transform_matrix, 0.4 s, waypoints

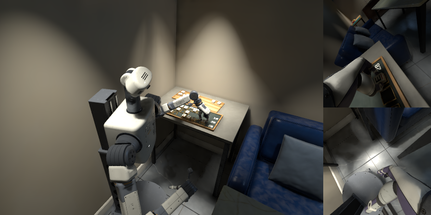R 285 -30 622, -74 26 -62, 68 25 -70, 96, tips 15 -12 123, 21 106 124, 4 106 125, -13 107 122, -28 104 102. L 406 499 803, 3 -1 -100, -94 34 -3, 13, tips 15 -28 124, 16 -66 125, 7 -45 63, -10 -42 56, -22 -42 50. Base. Camera 371 -681 1672, -21 81 -54, 97 24 -2
right matrix: 0.030 0.675 -0.737 0.285 0.932 0.247 0.264 -0.030 0.361 -0.695 -0.622 0.622; gripper: 0.096; thumb: 0.015 -0.012 0.123; index: 0.021 0.106 0.124; middle: 0.004 0.106 0.125; ring: -0.013 0.107 0.122; little: -0.028 0.104 0.102
left matrix: -0.339 -0.941 0.026 0.406 -0.941 0.339 -0.007 0.499 -0.002 -0.027 -1.000 0.803; gripper: 0.013; thumb: 0.015 -0.028 0.124; index: 0.016 -0.066 0.125; middle: 0.007 -0.045 0.063; ring: -0.010 -0.042 0.056; little: -0.022 -0.042 0.050
base: 0.000 0.000 0.000

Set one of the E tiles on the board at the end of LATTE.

right matrix: 0.023 0.684 -0.730 0.285 0.934 0.246 0.260 -0.030 0.357 -0.687 -0.633 0.622
left matrix: -0.333 -0.943 0.024 0.406 -0.943 0.333 -0.009 0.499 0.001 -0.026 -1.000 0.792; gripper: 0.014; thumb: 0.015 -0.026 0.124; index: 0.016 -0.068 0.125; little: -0.021 -0.040 0.051
